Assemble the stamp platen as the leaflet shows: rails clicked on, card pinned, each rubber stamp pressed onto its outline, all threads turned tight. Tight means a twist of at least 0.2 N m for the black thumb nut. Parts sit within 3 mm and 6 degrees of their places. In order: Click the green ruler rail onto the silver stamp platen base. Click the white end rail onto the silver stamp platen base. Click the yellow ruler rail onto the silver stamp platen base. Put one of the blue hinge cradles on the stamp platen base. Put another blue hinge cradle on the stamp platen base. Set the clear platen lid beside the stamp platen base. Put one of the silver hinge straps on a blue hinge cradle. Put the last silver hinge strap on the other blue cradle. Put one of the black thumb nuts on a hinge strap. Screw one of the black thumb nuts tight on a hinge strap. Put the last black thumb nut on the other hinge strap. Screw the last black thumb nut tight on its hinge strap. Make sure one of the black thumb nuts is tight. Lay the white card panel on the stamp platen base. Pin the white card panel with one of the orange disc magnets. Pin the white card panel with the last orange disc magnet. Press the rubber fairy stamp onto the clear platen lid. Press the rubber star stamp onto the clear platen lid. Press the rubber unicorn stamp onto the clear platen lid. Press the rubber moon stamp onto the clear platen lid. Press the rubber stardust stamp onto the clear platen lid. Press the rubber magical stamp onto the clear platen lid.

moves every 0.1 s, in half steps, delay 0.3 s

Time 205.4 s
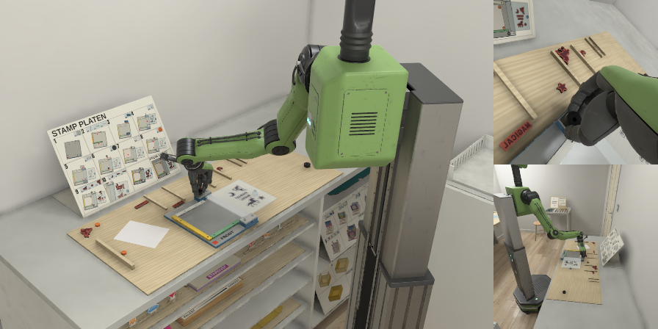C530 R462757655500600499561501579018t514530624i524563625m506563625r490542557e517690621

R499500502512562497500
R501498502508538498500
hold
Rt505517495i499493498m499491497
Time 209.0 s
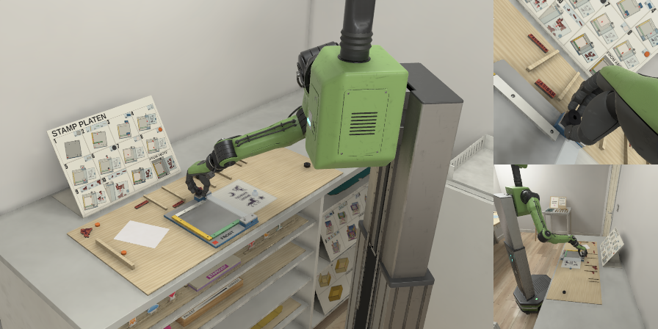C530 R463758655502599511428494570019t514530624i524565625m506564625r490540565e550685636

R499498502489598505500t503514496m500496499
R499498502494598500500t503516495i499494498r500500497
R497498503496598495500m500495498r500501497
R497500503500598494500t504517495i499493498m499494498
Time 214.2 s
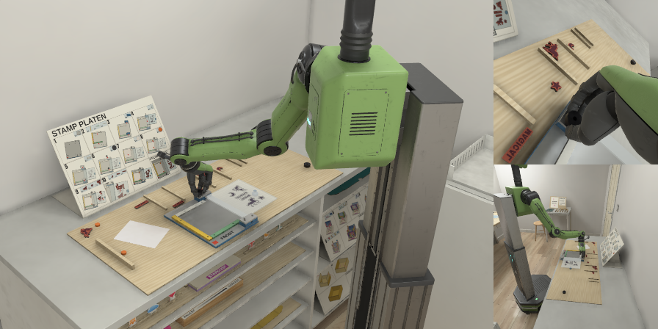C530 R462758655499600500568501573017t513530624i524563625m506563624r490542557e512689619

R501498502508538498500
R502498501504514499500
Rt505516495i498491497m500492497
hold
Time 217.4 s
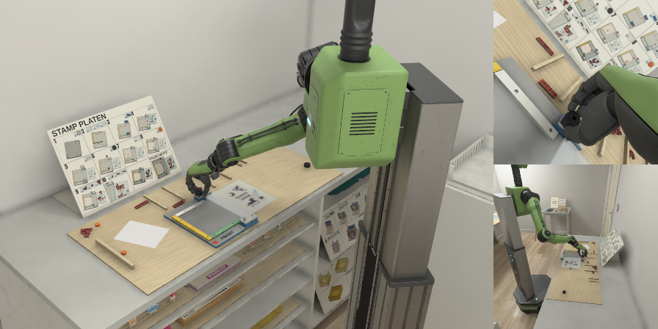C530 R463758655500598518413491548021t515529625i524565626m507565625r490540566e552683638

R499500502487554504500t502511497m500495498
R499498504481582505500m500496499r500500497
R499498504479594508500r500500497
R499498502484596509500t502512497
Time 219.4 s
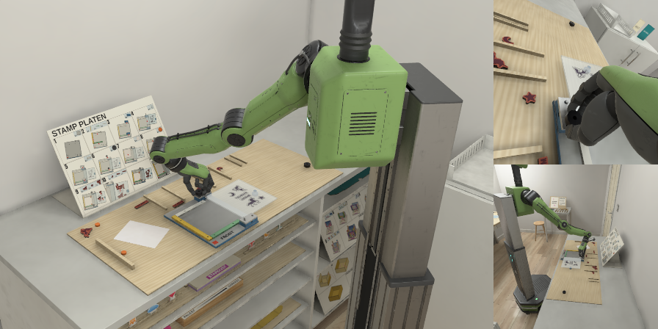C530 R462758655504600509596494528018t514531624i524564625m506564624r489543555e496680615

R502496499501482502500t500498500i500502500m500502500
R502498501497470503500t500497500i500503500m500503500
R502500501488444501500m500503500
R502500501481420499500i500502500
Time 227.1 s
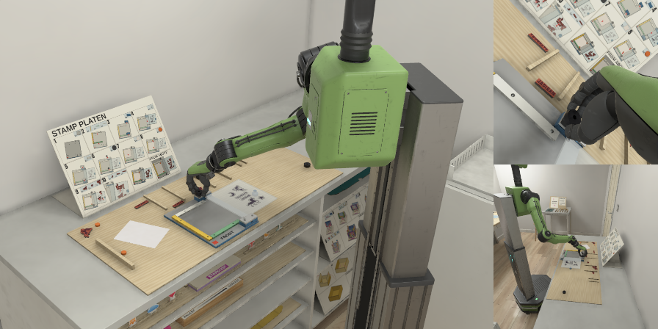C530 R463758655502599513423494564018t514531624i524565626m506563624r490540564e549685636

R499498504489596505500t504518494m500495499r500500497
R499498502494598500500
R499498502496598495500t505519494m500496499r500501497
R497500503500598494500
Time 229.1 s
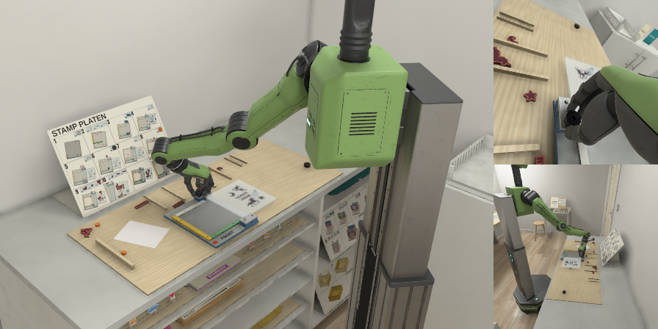C530 R463758655502600508592495539021t513529625i524565626m506563625r490543555e503685616

R502500501490404501500r500499505
R500500500497404503500t501500500i500500499m501501500r500499505
R499502498502404506500t501500500r500499505
R499502496505404503500r500499505
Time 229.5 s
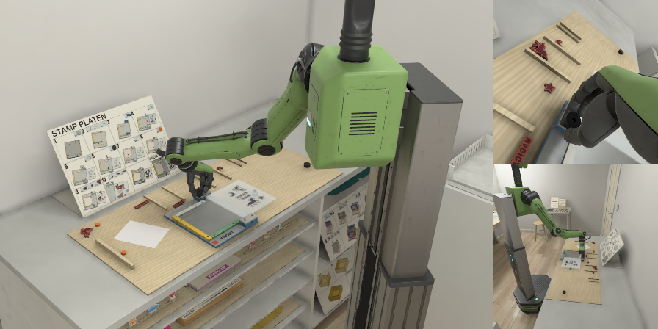C530 R463758655500600497544503590029t514525625i524569626m506569625r490542560e524691623

R499502496508404498500
R499500496513404494500
R501502496517404493500
R501502496521404494500
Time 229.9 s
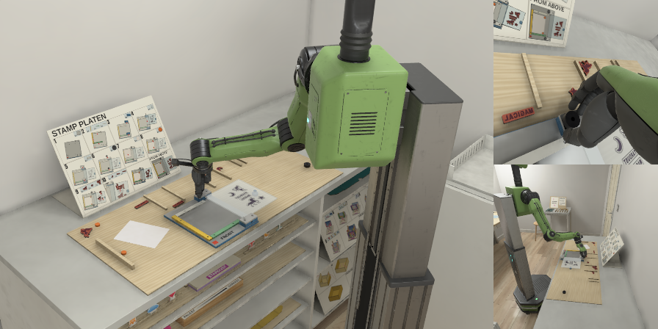C530 R463758655500600499481501598029t515525625i524569625m507569625r490540565e542689631

R501502496522410496500
R501502498514444498500
hold
R500502500500498500500
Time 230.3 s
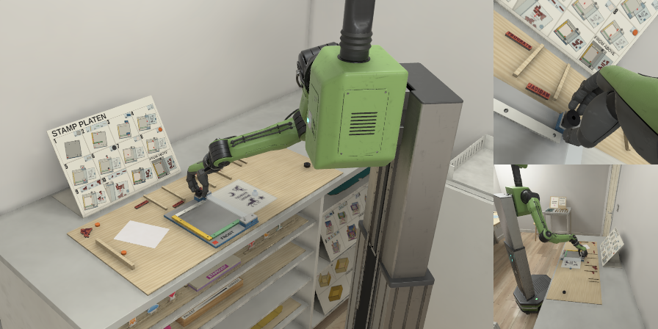C530 R463758655502599514421493561029t515525625i524569625m507569625r490540566e552683638

hold
R500500500t500505500i500497500m500496500
R501500502500502500500t500506500i500496500m500495500
R499502502499504498500i500496500m500495500
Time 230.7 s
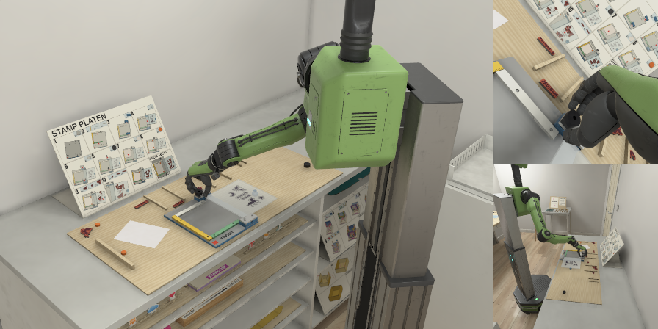C530 R463758655499598518412491546029t515525625i524569625m507569625r490540566e553682639

R498502501499506498500t500505500i500501500m500495500
R500502500498508501500t501503499i499499500m500499499
R500500500494516502500t501509497i499496499m499496498r500500498
R499500502492530502500t502512496i499494499m499494497r500500497
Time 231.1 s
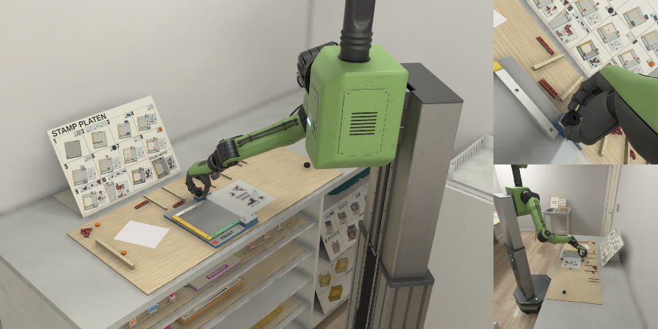C530 R463758655500598518413491548021t515529625i524566625m507565626r490540566e552683638

R497498503485558504500r500500497
R497498503479584506500r500500497
R497498505479596508500t503513496i499494498r500500497
R499498504484598509500t503515496i499493498m500496499r500500497
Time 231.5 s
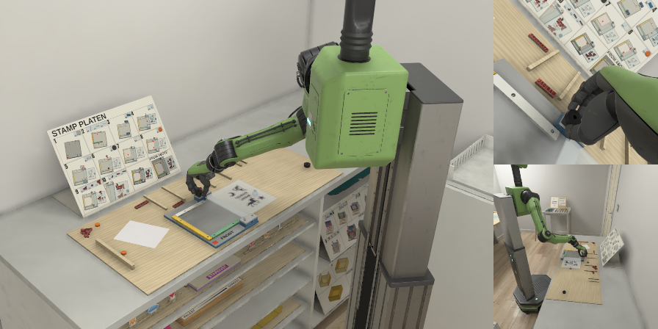C530 R463758655502599513423493564018t514531624i524566625m506563624r490540563e550685636

R499498504489598505500t503517495i499493498m500495499r500500497
R497498503494598500500r500501497
R497498503496598495500t504517495m500496499
R497498503500598494500r500501498
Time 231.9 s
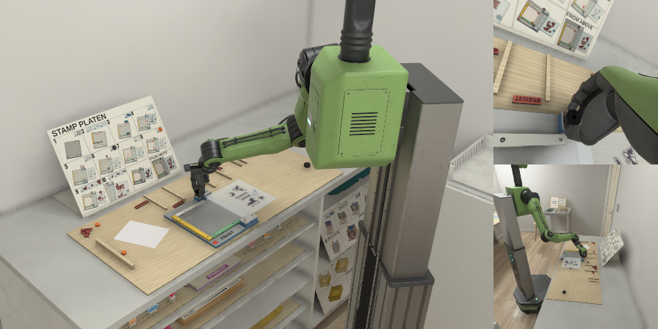C530 R463758655499600498483502598017t513531624i524565625m506562624r490540560e538690629

R497498503507598496500
R499498502512596499500
R499498502514582498500t506517494r499502499
R499498502512566497500
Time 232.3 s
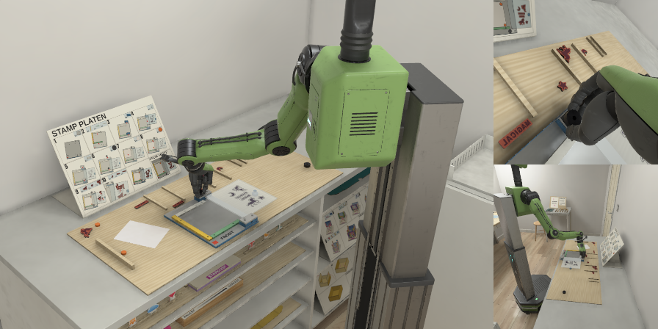C530 R463758655500600497553503585017t512531624i524564625m506562624r490542557e518690621

R499498504512560497500
R500498506508544498500
R502498506
Rt507516495i499493498
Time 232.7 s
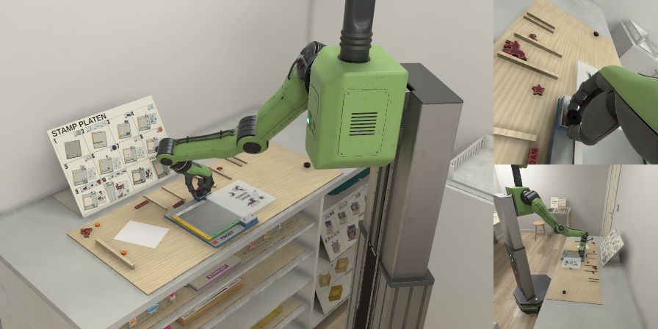C530 R462759654502600506591495542017t512531624i524565625m506562625r489543556e499683616

hold
Rt507515496
R504498505502498499500t503507498i499497499m500498499
R504496505502494501500t499500500i500501500m500501500
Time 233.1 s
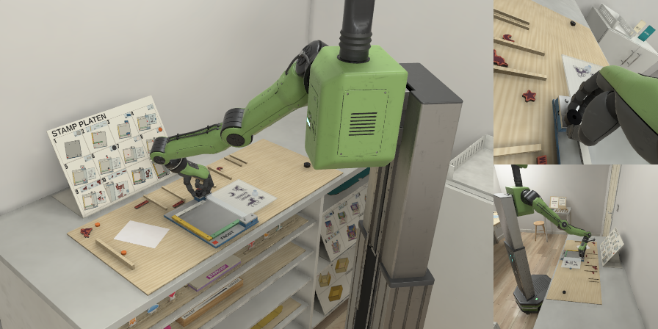C530 R462758654504600508595494529017t513532623i524565625m506563625r489544555e495680615

R504496505501484502500t499499500i500502500m500502500
R504498505499474502500t500498500i500503500m500503500
R505500505492452502500t500498499i500503500m500503500
R503500503484424500500i500501500
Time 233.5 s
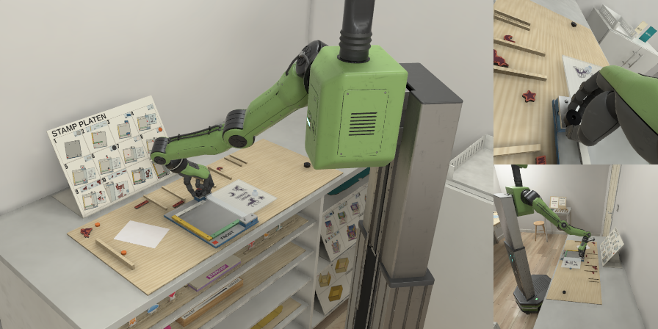C530 R462758655503600509594494533020t512529624i524566625m505563625r489544555e499683616

R503500503484408500500
R503500503488402501500
R502500501495402504500t500502500
R500500500499402504500
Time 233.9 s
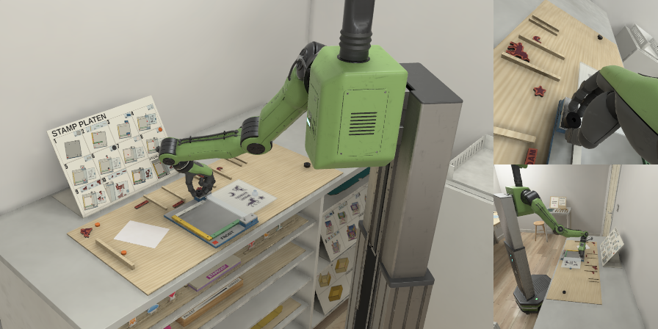C530 R463758655500600501572499570026t512526623i524568625m506567625r489544555e517690620

R499502498503404503500t501503500
R499502496506402500500
R499500496511402495500
R499502496515402494500t500499500m500501500r500499501
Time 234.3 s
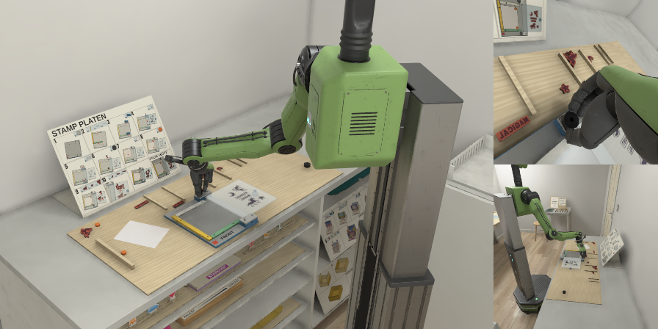C530 R464758655500600497507503600026t512527624i524568625m505567625r489544555e537690628

R499502496519404493500t501498500r500498505
R501502496523404494500t501497500m501502500
R501502496518428497500r501499505
R501502498508468500500
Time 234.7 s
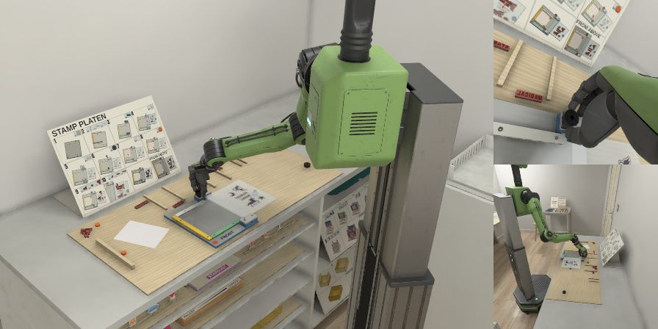C530 R464758655503599510431495573025t513527624i524568625m506568625r489542557e549685636

R500500500t501500501
hold
Rt501499500r500499504
Rt501505500i500496500m500496500
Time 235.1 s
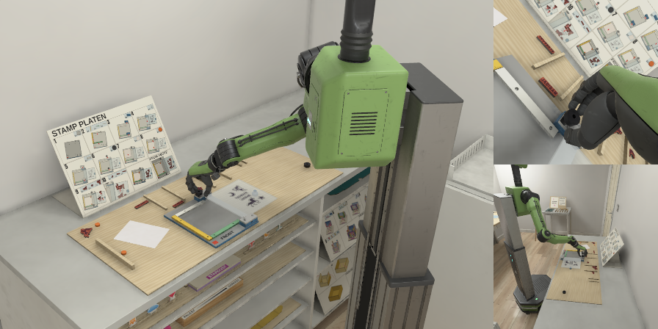C530 R464758655500598519412491546028t514525624i524569625m506569625r490541562e553682639

R498502499500504500500
Ri500501500m500495500
R498500499498506501500t500504500m500495500
R498498501496514501500t500501500m500501500
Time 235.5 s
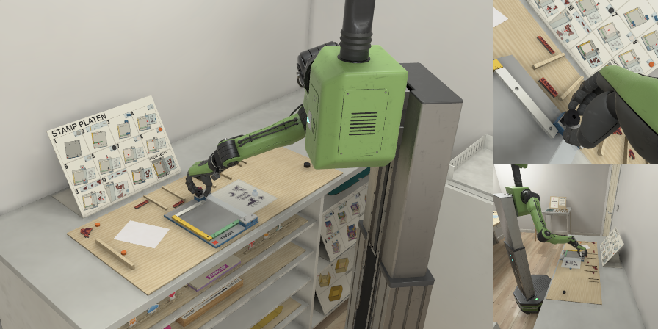C530 R463758655500598519412491547025t515527624i524568625m506567625r490540566e553683638

R498500501494524500500t500505499i499495500m500498499r500500499
R499500502488546501500t501510497i499492499m500495498r500500497
R499498504481574505500t502514495i499491498m499493497
R499498504480592510500t503514496r500500497
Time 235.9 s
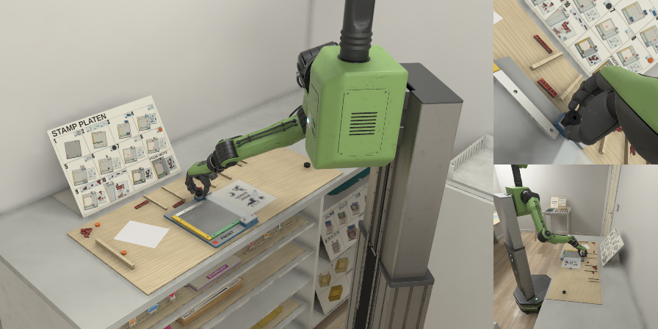C530 R463758655501599516416492554022t515529625i524569625m507565625r490540566e551684637

R499498504482596509500t503515495i499493498r500500497
R499498504487598506500m500496499r500500497
R497498505492598502500r500500497
R497498505495598497500m500497499r500501497
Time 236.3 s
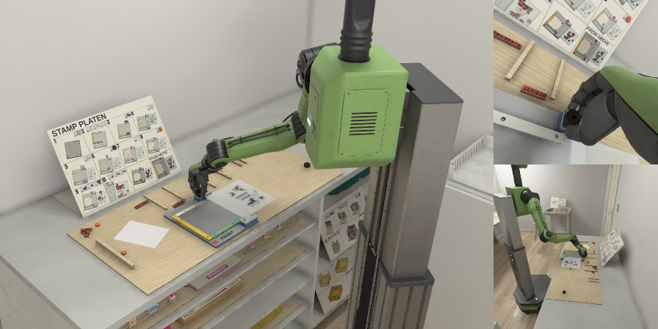C530 R463759655501600502459499591017t514531624i524565625m506562624r490540562e543689632

R497498505498598494500
R501498504505598495500t507517495r500501498
R502498501510598497500
R506498498513590496500t510516495m501493498r500501498
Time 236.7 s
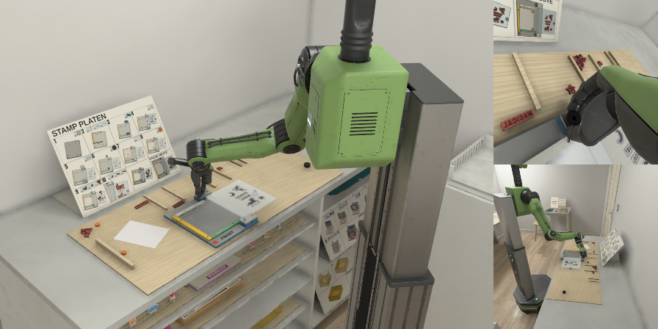C530 R462759655499600496538504592018t510530624i525564625m505563624r490541558e525691623

R507498496513576494500t506514496
R504498499511564495500t502514495r499501499
R502498501509550495500t499509497i499497499m500495498
R502498501506526498500t498511497i499496499m500495498
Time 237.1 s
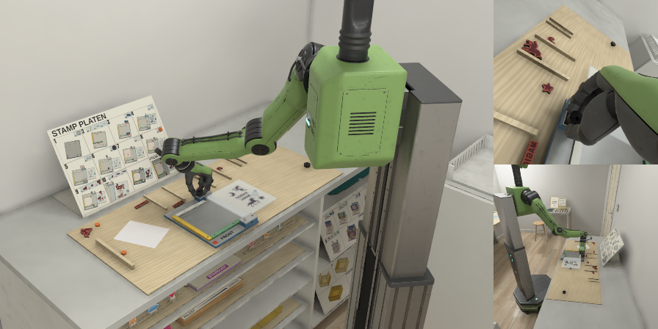C530 R462758655500600504583498555017t517531624i524563625m506565625r490542556e505686617

Rt499513497m500494498
R504498499500500500500t500512497m500494498
Rt500514496
Rt500516495i499496498m500494497
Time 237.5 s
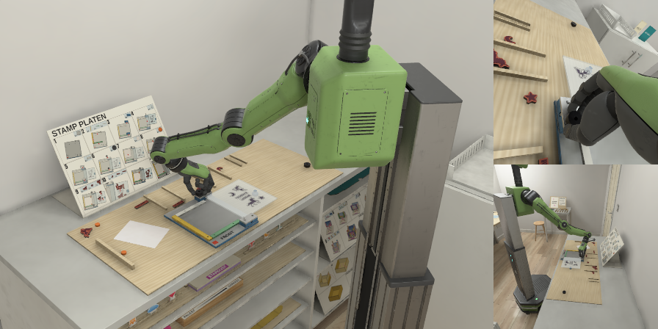C530 R462758655504600509596494528018t516530624i523563625m506565625r489543556e496680615

R502500499500498500500t500509497i500498499m500496498
R503500497501492502500t500501500i500499500m500499500
R503498497501484502500t500498500i500501500m500501500
R504498499499474502500t500497500i500502500m500503500
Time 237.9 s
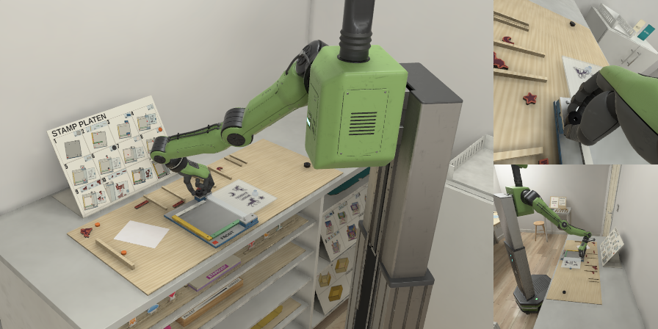C530 R462758655504600509596494528018t516530624i523563624m506564625r489543556e496680615

R504500499492456502500t499497500i500503500m500504500
R502500501484430500500m500503500
R501500504483410499500
R501500502486404502500t500499500i500501500r500499502
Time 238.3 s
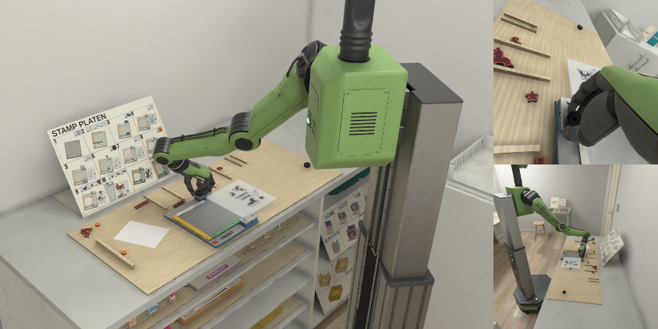C530 R463758655501600508590496543024t516527624i524565625m506567625r489543556e506686617

R500500500492404502500i500501500r500498505
R500500500499404504500
R501502498504404505500i500501500r501499505
R501500496506404500500t499500500r501499504
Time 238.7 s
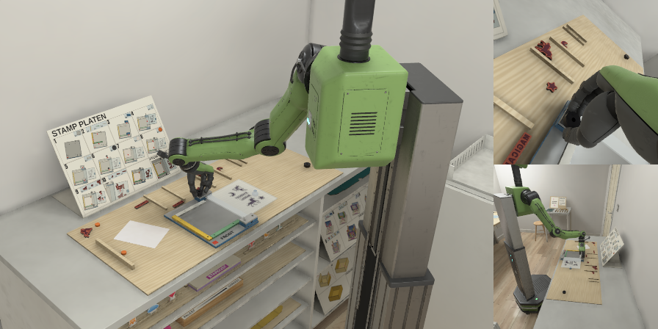C530 R463758655500600497545503589027t516525624i524567625m506569625r489542557e526691624

R499500496510404497500r500500504
R499502496515402494500r500500503
R499502496519404493500i500501500
R501502496523404494500r500500501
